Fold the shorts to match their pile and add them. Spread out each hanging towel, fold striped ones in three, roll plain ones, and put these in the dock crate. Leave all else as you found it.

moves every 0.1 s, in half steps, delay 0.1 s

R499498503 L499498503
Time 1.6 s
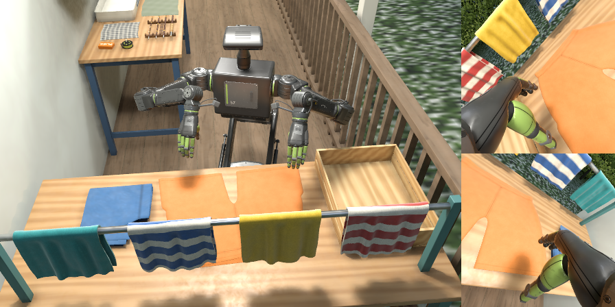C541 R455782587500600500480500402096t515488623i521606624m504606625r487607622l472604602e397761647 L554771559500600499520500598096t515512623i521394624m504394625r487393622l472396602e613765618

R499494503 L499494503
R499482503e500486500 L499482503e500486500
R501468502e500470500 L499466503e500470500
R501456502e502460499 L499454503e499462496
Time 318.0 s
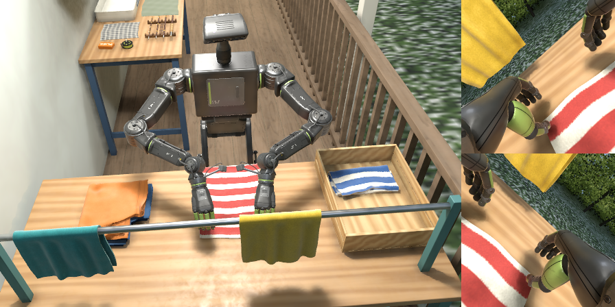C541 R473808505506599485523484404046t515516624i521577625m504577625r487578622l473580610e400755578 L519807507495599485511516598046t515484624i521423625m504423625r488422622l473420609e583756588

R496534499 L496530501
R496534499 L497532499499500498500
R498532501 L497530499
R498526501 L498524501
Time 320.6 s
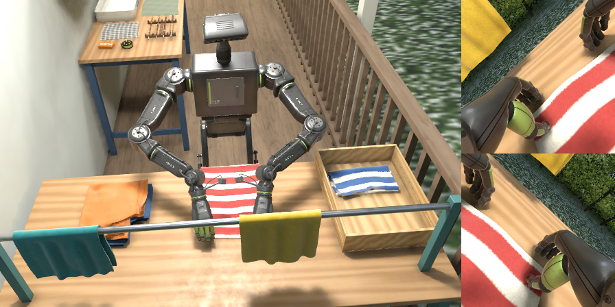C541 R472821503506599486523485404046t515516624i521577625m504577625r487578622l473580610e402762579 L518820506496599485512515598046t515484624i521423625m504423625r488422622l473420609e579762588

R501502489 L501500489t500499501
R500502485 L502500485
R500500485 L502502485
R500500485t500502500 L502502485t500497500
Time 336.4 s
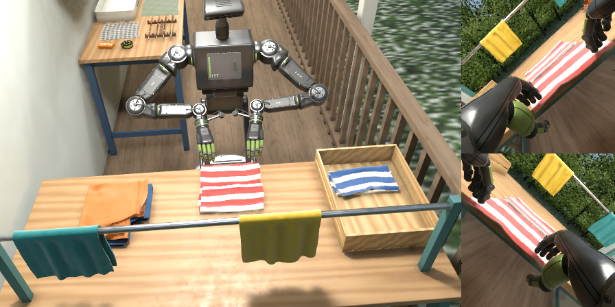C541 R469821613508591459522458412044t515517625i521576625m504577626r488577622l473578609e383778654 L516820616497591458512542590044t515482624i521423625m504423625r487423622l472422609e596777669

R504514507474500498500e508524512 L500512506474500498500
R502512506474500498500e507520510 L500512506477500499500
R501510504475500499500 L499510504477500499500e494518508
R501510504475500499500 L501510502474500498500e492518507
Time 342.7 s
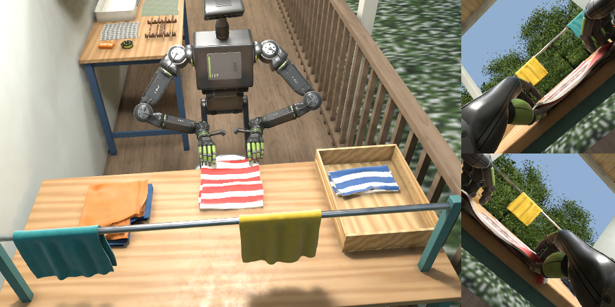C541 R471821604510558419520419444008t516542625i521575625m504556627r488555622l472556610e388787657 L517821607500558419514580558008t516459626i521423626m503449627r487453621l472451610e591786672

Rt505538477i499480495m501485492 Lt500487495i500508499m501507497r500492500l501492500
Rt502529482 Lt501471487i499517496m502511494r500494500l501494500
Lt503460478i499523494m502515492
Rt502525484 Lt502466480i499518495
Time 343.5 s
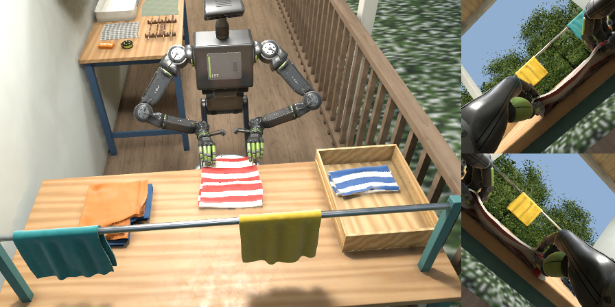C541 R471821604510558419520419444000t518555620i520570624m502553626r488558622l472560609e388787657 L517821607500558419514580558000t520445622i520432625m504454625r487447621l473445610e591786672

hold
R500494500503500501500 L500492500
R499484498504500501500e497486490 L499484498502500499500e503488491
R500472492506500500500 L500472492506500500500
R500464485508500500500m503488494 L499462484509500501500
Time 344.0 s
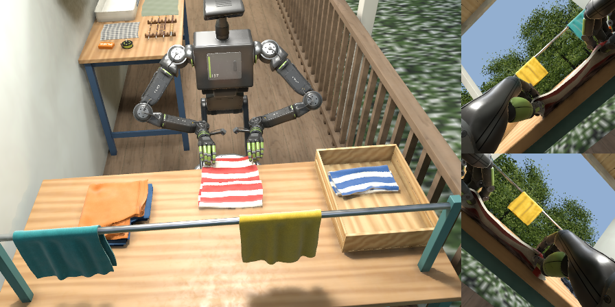C541 R471819603510560421521421443000t518555620i520570624m502553626r488558622l472560609e387784655 L517819606500559420514580559000t520445622i520432625m504454625r487448621l473446609e592783670

R502458479511500501500 L501456477511500501500
R502456474511500501500 L502454472511500501500
R501456468511500501500m501487493 L501458468511500501500
R500460466513500500500e495464476 L502462466513500502500e506466477
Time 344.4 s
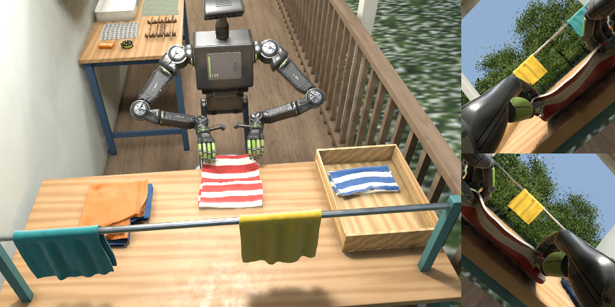C541 R471811598509566426521426437000t520555620i521570624m504554626r488558622l472560609e386779652 L517810601500566425514575565000t520445622i520432625m504454625r487448621l473446609e594778667

R501462464515500500500 L501464464513502502500e505462475
R503466461513500500500 L502466460513500500500
R502470460513500500500 L501470458513500500500
R501476458515500502500 L501474456515500502500
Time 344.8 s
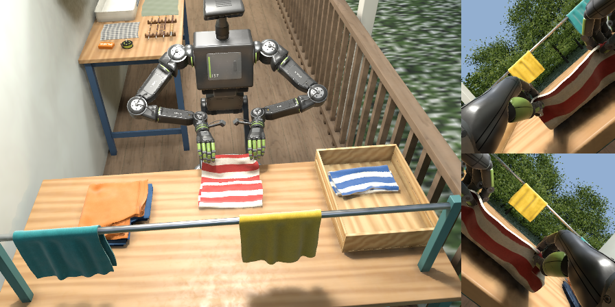C541 R471804590509573433522432429000t520555620i521570624m504554626r488558622l472560609e385772648 L517803592499573432513568572000t520445622i520432625m504455625r487448621l473446609e594771662

R501478456517500501500 L503478455517500501500
R500480454517500501500 L502480453517500501500
R502484453517500501500e510466478 L502484451515500502500e490468474
R502486451517500501500e512466477 L504488451517500501500e487466473
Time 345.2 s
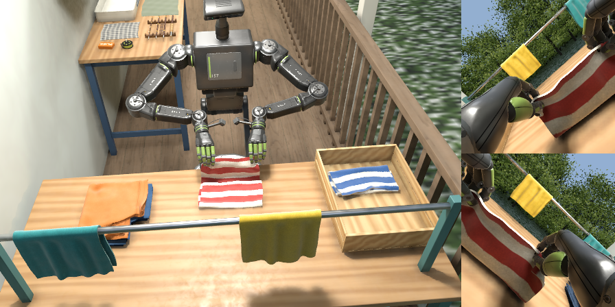C541 R472801580508582443522442421000t520555620i521570624m504554626r488558622l472560609e387765643 L517800582498581441513558580000t520445622i520432625m504455624r487448621l473446609e592764657

R500492454517500501500e512472479 L504494451517500501500e486472475
R502498453516500499500e517476480 L502498451517500501500
R502504453515500500500 L502504453515500502500
R500510454515500502500 L502510453515500502500
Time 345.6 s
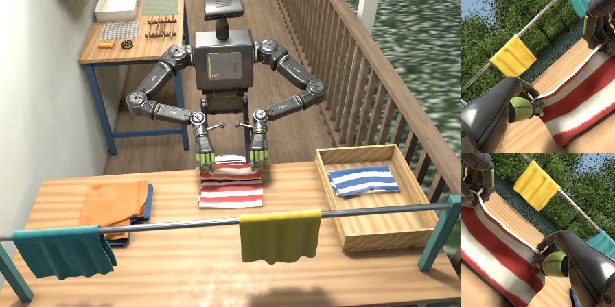C541 R472801569508588454523453415000t520555620i521570624m504554626r488558622l472560609e390760639 L518800571498588453513547587000t520445622i520431625m504455624r487448621l473446609e589759652

R501514456517500501500 L503514455515500502500m501509495
R499514456515500500500 L501516456515500502500
R500516458513500500500 L501518458513500502500
R500522460513500500500 L502522460513500500500
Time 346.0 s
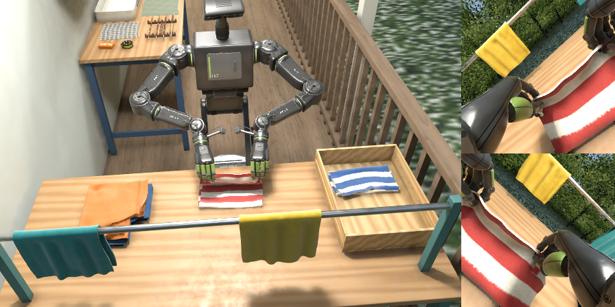C541 R472805558507594466523465409000t520555620i521570624m504554626r488558622l472560609e396758635 L518804560497593465512536593000t520444621i520431625m504457623r487448621l473446609e583757647

R503526463513500500500 L502524460511500501500e465492475
R502530466511500501500 L503528461511500501500
R499528471511502501500 L503528470511498501500
R500524479509502501500 L500524481509498501500
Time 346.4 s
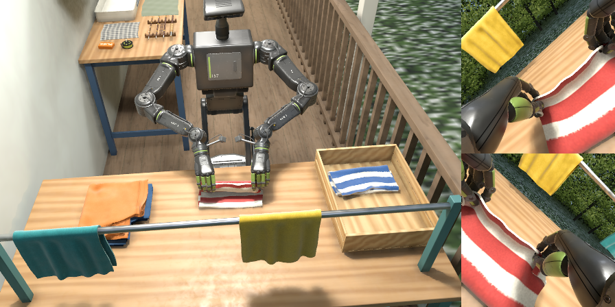C541 R473811551507596474523473407000t520555620i521570624m504553626r488558622l472560609e403758632 L519810552496596472512528595000t520444621i520431625m504457623r487448621l473446609e576756643

R500514487506500500500 L501516489506500500500
R499506498 L501506497
hold
L499498503
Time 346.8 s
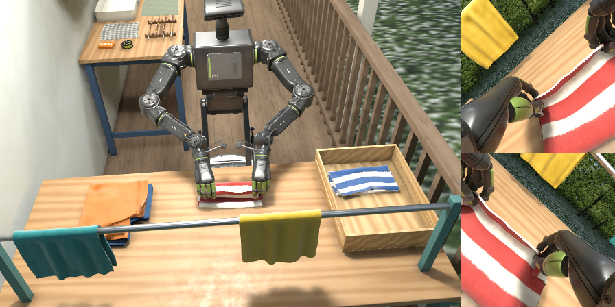C541 R473815549507597478523477406000t520555620i521570624m504553626r488558622l472560609e405758632 L519814550496597476512524596000t520444621i520431625m504457623r487448621l473446609e574757642

hold
hold
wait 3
L499496504
R498498507e501494497 L498496507 B502501500
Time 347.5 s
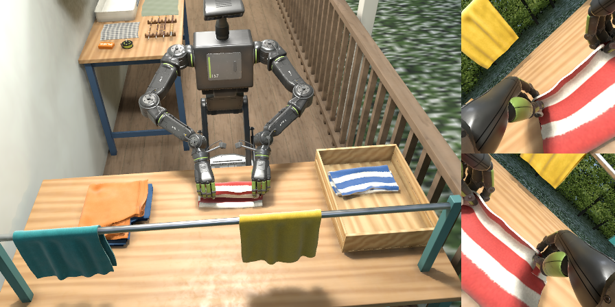C541 R473815549507597478523477406000t520555620i521570624m504553626r488558622l472560609e405758632 L519814550496597476512524596000t520444621i520431625m504457623r487448621l473446609e574757642

R497498511 L497498511 B505501500
R496498514 L497500516 B507502500
R495500518 L495500518 B509503500
R495498525 L493498523 B511503500
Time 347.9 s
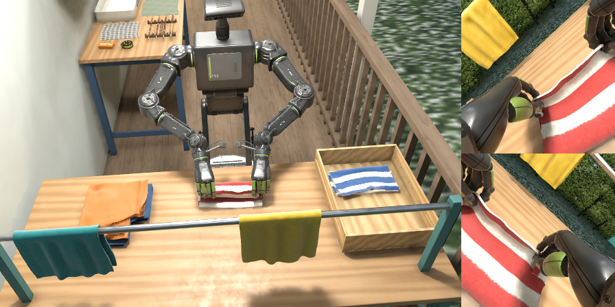C541 R473815549507597477523477406000t520555620i521570624m504553626r488558622l472560609e403758630 L519814550496597476512524596000t520444621i520431625m504457623r487448621l473446609e576757640

R494496527 L494498527 B513503500
R490498528 L492498530 B514504499
R490498528 L491496530 B514504499
R492498530 L491498530 B514504500
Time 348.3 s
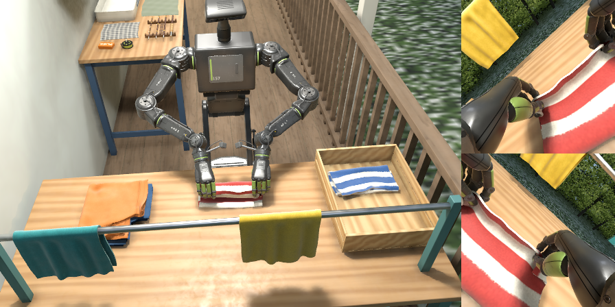C541 R472815549507597477523476406000t520555620i521570624m504553626r488558622l472560609e400758626 L519814550496597476512524596000t520444621i520431625m504457623r487448621l473446609e581758635

R492498530 L492498530 B514504500
R492498528 L492498528e504496501 B513504499
R493498523 L493498523 B511503499
R494498521 L494496521 B510502500
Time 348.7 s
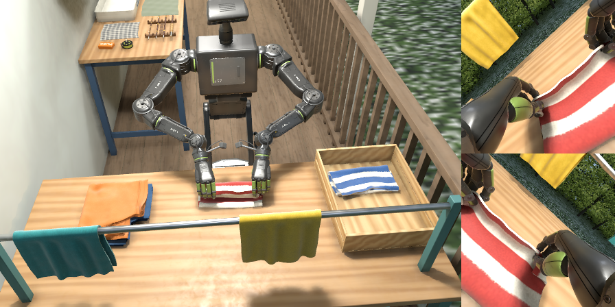C541 R473815549507597477523476406000t520555620i521570624m504553626r488558622l472560609e398759623 L519814550496597476512524596000t520444621i520431625m504457623r487448621l473446609e584758631

R497498516 L497496516 B508502500
R497498511 L497498511 B505502500
L498498507
hold
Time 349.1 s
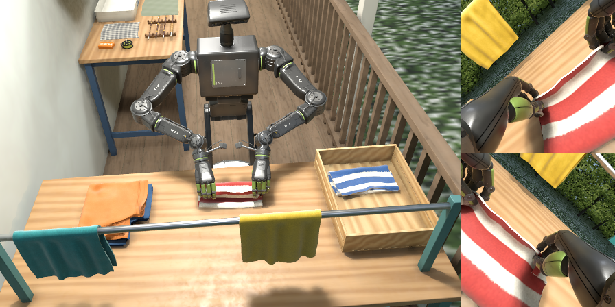C541 R473815549507597477523477405000t520555620i521570624m504553626r488558622l472560609e398759622 L519814550496597476512524596000t520444621i520431625m504457623r487448621l473446609e586758629

hold
L499498503
hold
hold
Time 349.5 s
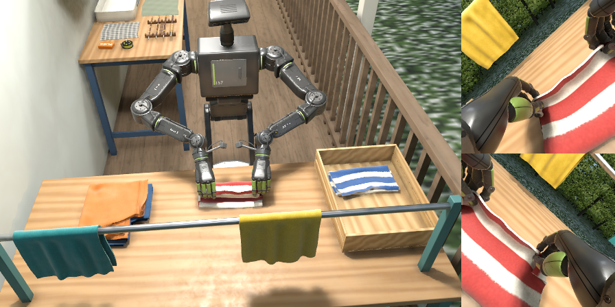C541 R473815549507597477523477406000t520555620i521570624m504553626r488558622l472560609e398759622 L519813550496597476512524596000t520444621i520431625m504457623r487448621l473446609e586758629

hold
hold
R500496500503500501500t500522486i499486496m500489494r500501500l500501500 L500496500503500501500t500475484i500517495m501505497r500499501l499499500
R501496496506500500500t497505496i500493499m500500498r500507500l499508501 L499496496506500500500t498493495i501509498m500492501r500490502l498492501
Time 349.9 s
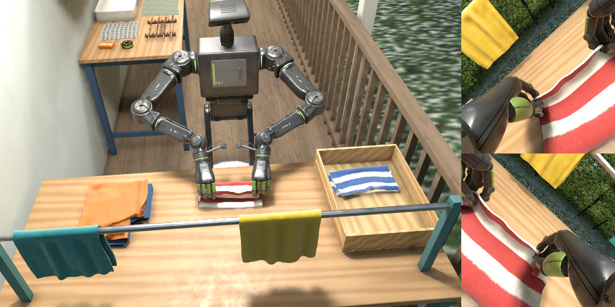C541 R473815549506597478523477405000t520555620i521570624m504553626r488558622l472560609e398759622 L519814550496597477512523596000t520444621i520431625m504457623r487448621l473446609e586758629

R500496494508500500500t495476504i500504501m500512499r500512500l499515501 L498496494508500500500t496524503i501496500m499475503r500478501l498481501
R500496494506500500500t496462504i500510501m501525500r500516500l500520500 L500496494508500500500t493539504i500490500m498467502r500475500l500477500
R500498494506500500500t495459505i500511501 L500496494507500502500t494540503i500488500m499470501r500483499
R501498496508500500500t498472501m500518500r500511499l501509499 L501496496507500502500t497530500i500492501m500483499r500490499l501489499
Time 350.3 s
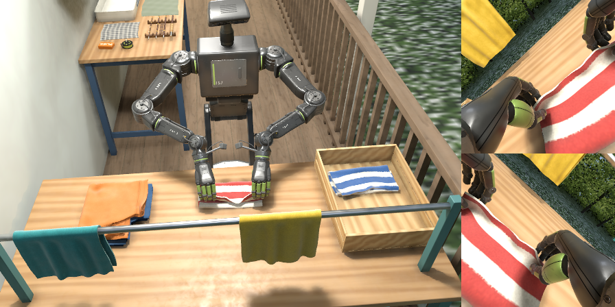C541 R473815547506599485523483404044t515518625i521580625m504576625r488575622l472581609e400758620 L519814548495599484512517598043t516480625i521420625m504423625r487422622l472422610e584757627

R501496496509500501500t499489500i500502500m500507500 L499496496506500500500t499512499l501494499
R501494496507500502500t500498500m500502500 L498496494506500500500
R500496494506500500500 L498498494508500500500t500499500
R498498494506500500500 L501496496508500500500
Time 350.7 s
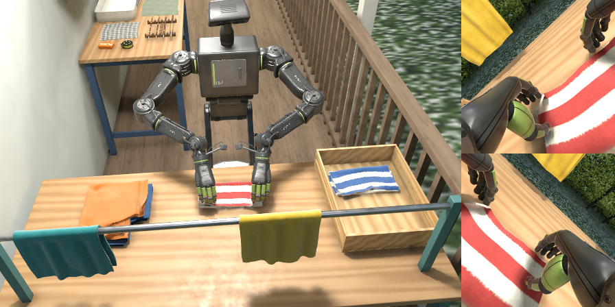C541 R473815546506599490523489403052t515513624i521580625m504580625r488581621l472583609e402756619 L518813547496599489512512599053t515488624i521419626m504419625r487419622l472418609e582755626

R501496496506500500500 L499496496506500500500
R501496496507500502500 L499496496507500502500m500501500
R500496494507500502500 L501498496509498501500
R501496496508500500500 L500498494508498500500
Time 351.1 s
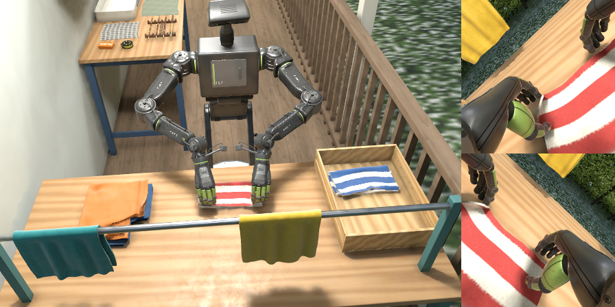C541 R473814544505600495523494403052t515513625i521580625m504580625r488581621l472583609e404755617 L518813546495600495512506599052t515487624i521419626m504420625r487419622l472418609e580754625

R501496496508500500500 L498498494506500500500
R501496496506500500500 L499496496506500500500
R501496496506500500500 L501496496506500500500
R498496494506500500500 L501496496506500500500
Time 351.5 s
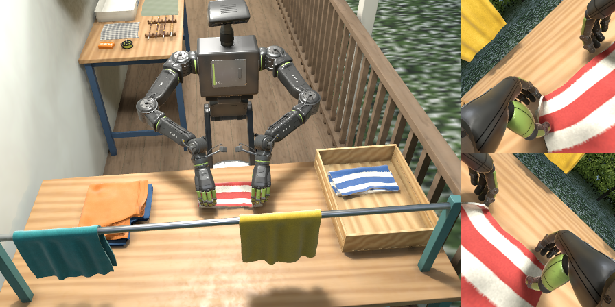C541 R473814543505600502523500403052t515513625i521580625m504580625r488581621l472583609e406754616 L518813544495600501512500599052t515487624i521419626m504420625r487419622l472418609e577753623

R499498498504500501500 L499498498504500501500
hold
hold
R501496502
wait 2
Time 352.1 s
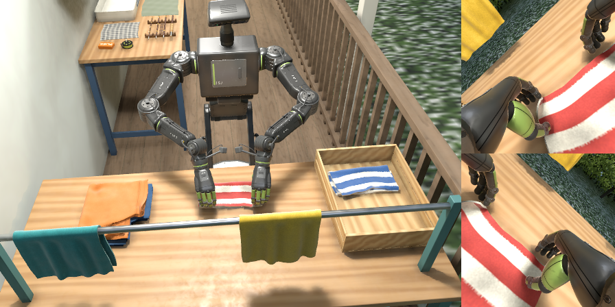C541 R473814543505600503523502403052t515513625i521580625m504580625r488581621l472583609e407754616 L518813544495600502512498599052t515487624i521419626m504420625r487419622l472418609e576753623

R500498500t500502500i500499500r500499500l500499500 L499498498t500504500i500496499m500496500r500496500l500496500
R499498498t500501500m500499500 L500498494
R497500497 L496496489
R497500497 L496496487i500499500
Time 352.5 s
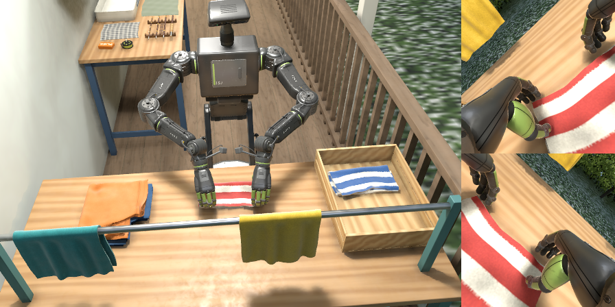C541 R473814542505600503523502403050t515514625i521579625m504579625r488580621l472582609e407754616 L518813542495600502512498599059t515490624i521416625m504416625r487415622l472414609e575753622

R497502497 L493498485
R496504495 L492500488
R495508497 L490506495
R496510499 L492510500
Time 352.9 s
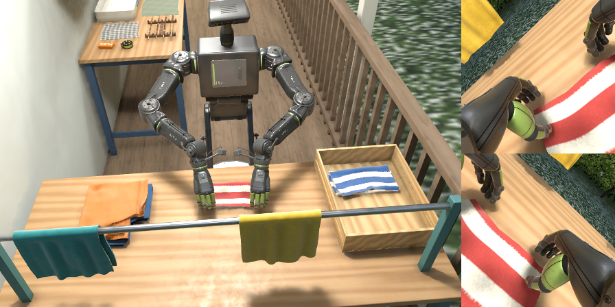C541 R472816541505600503523502403050t515514625i521579625m504579625r488580621l472582609e408754616 L516814539495600502512498599060t515491624i521416625m504416625r487415622l472414609e571754621

R496508501 L494510502
R499506503 L496508501
R499502503
hold
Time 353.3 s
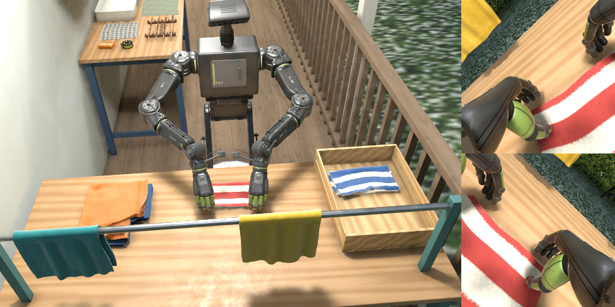C541 R471818540505600503523502403050t515514625i521579625m504579625r488580621l472582609e408755616 L515816539495600502512498599060t515491624i521416625m504416625r487415622l472414609e570755621

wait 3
R501496504
hold
R501496502
hold
hold
R501500504 L501500502
R501512504 L499514503
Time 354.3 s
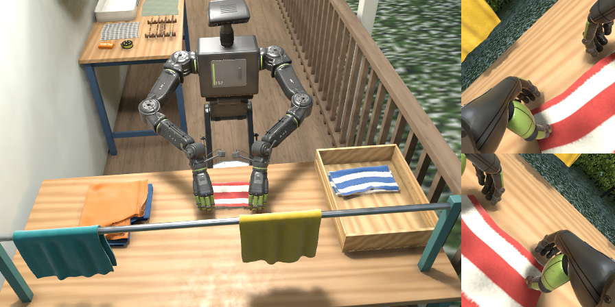C541 R471817541505600503523502403050t515514625i521579625m504579625r488580621l472582609e408755616 L515816539495600502511498599060t515491624i521416625m504416625r487415622l472414609e570755621

R501526504 L499526504
R501522502 L499522504
R501512502 L501508502
R501506504 L501506502
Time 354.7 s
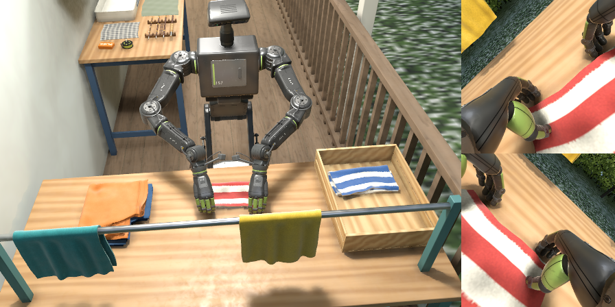C541 R472821541505600503523502403050t515514624i521579625m504579625r488580621l472582609e409758616 L515820539495600502512498599060t515491624i521416625m504416625r487415622l472414609e569758621

R501506504
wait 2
R501506502 L501506504t500500501
hold
Rt501501500 Lt501500501
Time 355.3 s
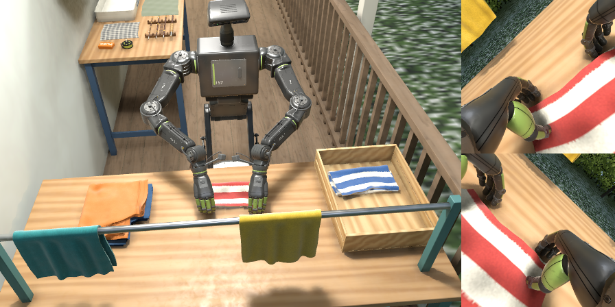C541 R472822541505600503523502403051t515514624i521579625m504579625r488580621l472582609e409758616 L515821539495600502512498599059t515490625i521416625m504416625r487415622l472414609e568758621

hold
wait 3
R499506504498500501500t501505500i500495500m500495500r500495500l500495500 Lt500497499i500506500m500505500r500505500l500505500
R500506506 L500506506
R499506509t500505500i500495500m500495500r500495500l500495500 L501506510t500496499r500505500l500505500
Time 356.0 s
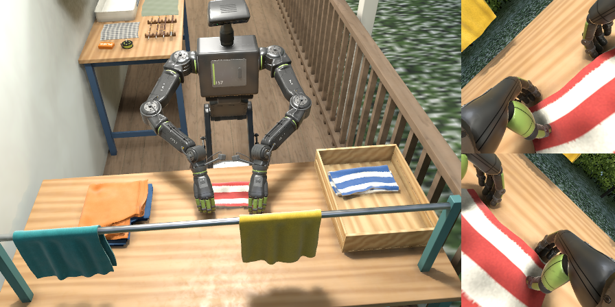C541 R472822541505600503523502403046t515515624i521576625m504576625r488576621l472578609e409758616 L515821540495600503512498599054t514489624i521420625m504420625r487419622l472418609e568758621

R499506509t500505500i500495500m500495500r500496500l500495500 L503506510t501495500i500505500m500505500r500505500l500505500
R499506509i500495500m500495500r500496500l500495500 L503506510t501495500i500505500r500505500l500505500
R499506509t501499500i500495500m500495500r500496500l500495500 L503506510t500495501i500505500m500505500r500505500l500505500
R499506509i500495500m500495500r500496500l500495500 L501506510i500504500m500504500r500505500l500505500
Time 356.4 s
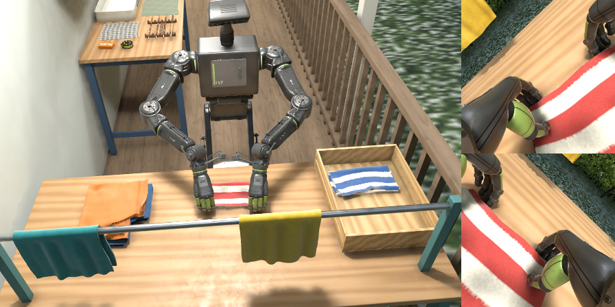C541 R472822542505600503523502403036t514519624i521570625m504570625r488571621l472572609e408758617 L515821541495600502512498599044t515484624i521426625m504425625r487424622l472423609e570758622

R499508509i500495500m500495500r500496500l500495500 L501506510t500496500i500504500m500504500r500505500l500505500
R497506509i500495500m500495500r500496500l500495500 L503506510t500496500i500504500m500504500r500505500l500505500
R497506511i500494500m500495500r500496500l500495500 L503506510t501496500i500504500m500504500r500505500l500505500
Ri500494500m500495500r500496500l500495500 L501506510i500504500m500504500r500505500l500505500
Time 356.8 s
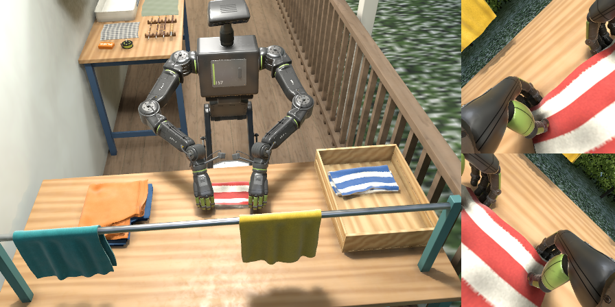C541 R471822543505600503523501403029t515520624i521564626m504564625r488566621l472566609e407758617 L515821542495600502512498599034t515479624i521430625m504430625r487431622l472430609e571758622

R499508511i500494500m500495500r500496500l501495500 L501506510t500497500i500504500m500504500r500505500l500505500
R497508511i500494500m500495500r500496500l501495500 L504506511t500497500i500504500m500504500r500505500l500505500
R497506511i500493500m500495500r500496500l500495500 L504506511i500504500m500504500r500506500l500505500
R497506511i500493500m500495500r500496500l500495500 L501508510t500498501i500505500m500504500r500506500l500505500
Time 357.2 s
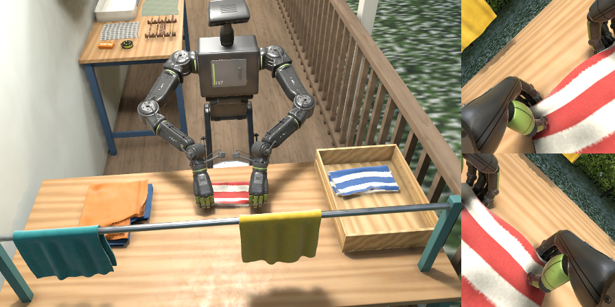C541 R471822544505600503523501403023t515520624i521558626m504558626r488562621l473560609e406758617 L515821544495600502512499599025t515474623i521434625m504434625r487437622l472436609e573758623

R497508511i500492499m500495500r500496500l500495500 L501508510t500498501i500505500m500505500r500506500l500505500
R497508509i500492499m500494500r500496500l500495500 L504506511t500498501i500505500m500505500r500506500l501505500
R495508510i500492498m500494500r500496500l500495500 L504508511t501497501i500506500m500505500r500506500l501505500
R495508512501500502500m500494499r500496500l500495500 L504508511t500497501i500506500m500505500r500506500l500505500
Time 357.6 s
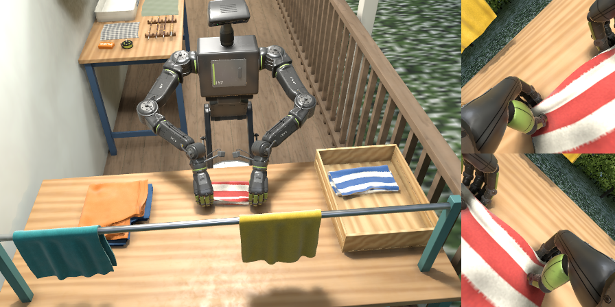C541 R471822545505600502523501403017t515519624i521551626m504552626r488557621l472554609e405758618 L515820545495600502512499599015t515470624i521439626m504440625r487444622l473442609e574758623

R495508512t500509500i499494498m500498499r500490500l500495500 L504508513t500496500i500506499m500505500r500506499l500505500
Rt501525495i498488495m500495497 Lt500496500i500506500m500505500r500506499l500505500
Rt503538488i497481491m501491495 L502508508t500495500i500506500m500506500r500506499l500505500
Rt504540484i498480489m501489494 Lt500495500i500507499m500506499l500504500
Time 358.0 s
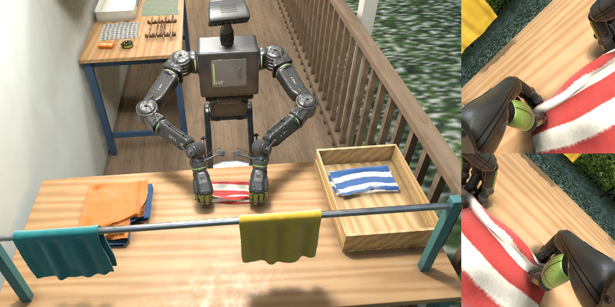C541 R471822547505600503523502403002t516529623i520545624m504547624r487547622l472549609e404758618 L515820546495600501512499599008t515467625i521444627m504443626r487450622l472448609e575758623

Rt504536484m501489495 Lt500498500i500507499m500507499
Rt503536484 Lt500490498i499508498m501505498
Rt503536484 Lt502475491i498515494m501508496
Rt503536484 L502508506t504461482i497523490m501512494
